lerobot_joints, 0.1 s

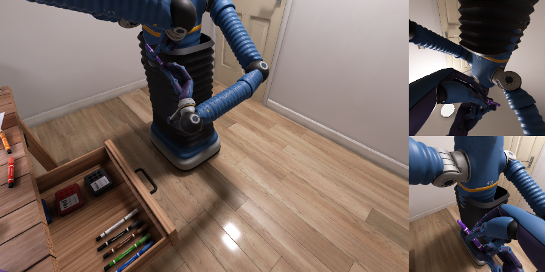R joints -38 119 47 133 152 -89 -51, 331 -299 315, -56 -38 -74, -52 85 -4, 0, tips 16 36 144, 14 55 142, 6 37 67, -9 36 57. L joints 68 -6 -88 80 6 115 -11, 367 -286 264, -68 -27 68, 35 -94 -3, 7, tips 15 -28 144, 23 -51 143, 6 -49 142, -10 -45 138. Torso joints 232. Camera 1012 -649 583, -55 48 -68, 66 76 0
{"right_j1.pos": -38.4, "right_j2.pos": 119.2, "right_j3.pos": 46.8, "right_j4.pos": 132.8, "right_j5.pos": 152.3, "right_j6.pos": -89.3, "right_j7.pos": -51.1, "right_grip.pos": 0, "right_thumb_x.pos": 16.2, "right_thumb_y.pos": 35.8, "right_thumb_z.pos": 143.9, "right_index_x.pos": 14.5, "right_index_y.pos": 54.8, "right_index_z.pos": 141.7, "right_middle_x.pos": 6.1, "right_middle_y.pos": 36.8, "right_middle_z.pos": 67.1, "right_ring_x.pos": -8.8, "right_ring_y.pos": 36.1, "right_ring_z.pos": 57.2, "left_j1.pos": 67.6, "left_j2.pos": -5.6, "left_j3.pos": -88.4, "left_j4.pos": 80.0, "left_j5.pos": 5.9, "left_j6.pos": 114.6, "left_j7.pos": -11.2, "left_grip.pos": 6, "left_thumb_x.pos": 14.9, "left_thumb_y.pos": -28.0, "left_thumb_z.pos": 144.3, "left_index_x.pos": 23.0, "left_index_y.pos": -50.5, "left_index_z.pos": 142.5, "left_middle_x.pos": 5.8, "left_middle_y.pos": -48.9, "left_middle_z.pos": 142.0, "left_ring_x.pos": -10.4, "left_ring_y.pos": -44.8, "left_ring_z.pos": 137.6, "t1.pos": 231.6}

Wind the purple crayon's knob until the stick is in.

{"right_j1.pos": -38.4, "right_j2.pos": 119.2, "right_j3.pos": 46.8, "right_j4.pos": 132.7, "right_j5.pos": 152.3, "right_j6.pos": -89.3, "right_j7.pos": -51.1, "right_grip.pos": 0, "right_thumb_x.pos": 15.4, "right_thumb_y.pos": 48.8, "right_thumb_z.pos": 142.6, "right_index_x.pos": 16.4, "right_index_y.pos": 42.2, "right_index_z.pos": 136.9, "right_middle_x.pos": 6.5, "right_middle_y.pos": 36.7, "right_middle_z.pos": 66.0, "right_ring_x.pos": -8.8, "right_ring_y.pos": 35.4, "right_ring_z.pos": 57.5, "left_j1.pos": 63.9, "left_j2.pos": -6.2, "left_j3.pos": -87.1, "left_j4.pos": 80.0, "left_j5.pos": 12.6, "left_j6.pos": 114.4, "left_j7.pos": 6.0, "left_grip.pos": 0, "left_thumb_x.pos": 16.0, "left_thumb_y.pos": -31.4, "left_thumb_z.pos": 144.3, "left_index_x.pos": 22.3, "left_index_y.pos": -47.1, "left_index_z.pos": 141.4, "left_middle_x.pos": 5.8, "left_middle_y.pos": -48.1, "left_middle_z.pos": 141.7, "left_ring_x.pos": -10.4, "left_ring_y.pos": -44.8, "left_ring_z.pos": 137.6, "t1.pos": 231.4}
